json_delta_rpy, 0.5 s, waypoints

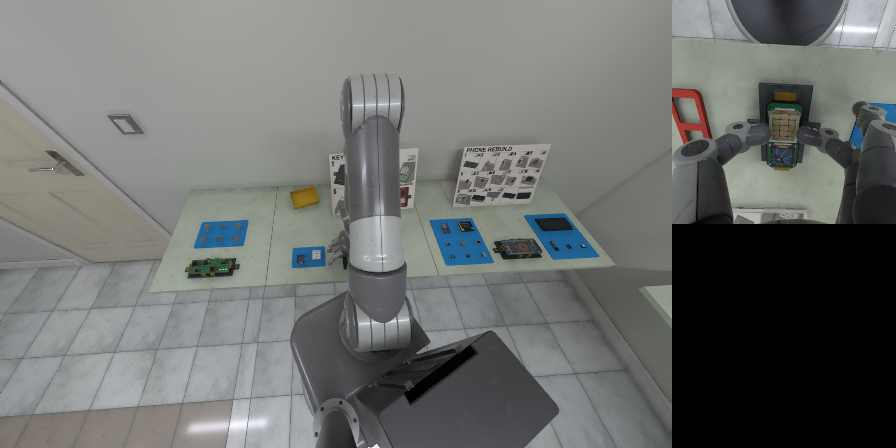R 369 -149 44, -1 -2 -100, 42 91 -2, 28, tips 0 -27 158, 30 95 177, 0 25 160, -30 94 176. Base. Head -28 55. Camera 4 123 917, 51 -27 -82, -47 -88 0

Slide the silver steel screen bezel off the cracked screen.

{"arm": {"position": {"x": 0.0, "y": 0.0, "z": -1.1}, "rotation": {"roll": -0.1, "pitch": 0.0, "yaw": 0.0}, "grip": 0.21, "thumb": {"thumb_x": 0.0, "thumb_y": -2.0, "thumb_z": 0.0}, "index": {"index_x": 0.0, "index_y": 14.0, "index_z": -7.5}, "middle": {"middle_x": 0.0, "middle_y": 2.0, "middle_z": 0.0}, "ring": {"ring_x": 0.0, "ring_y": 15.3, "ring_z": -7.7}}, "base": {"forward": 0.2, "left": 0.0, "turn_left": 0.0}}
